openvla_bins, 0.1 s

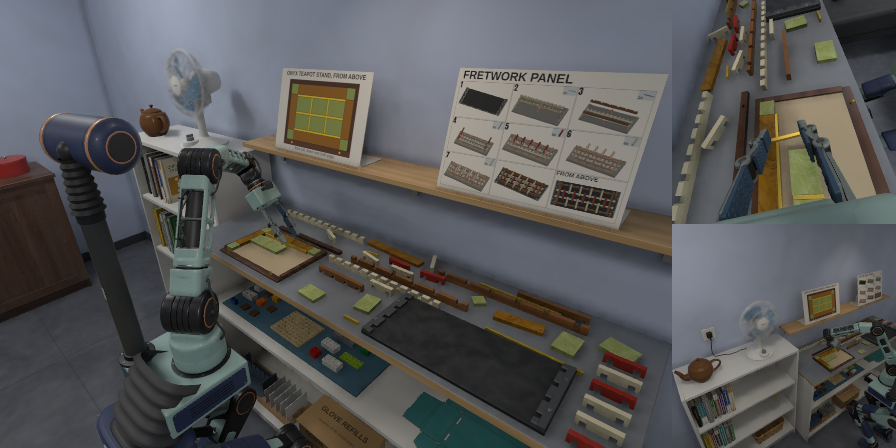R -164 35 1389, 54 84 3, -57 39 -72, 49. Base. Camera 694, -4 -90 -43

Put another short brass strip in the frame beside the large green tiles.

125 132 127 126 136 129 70 128 128 128
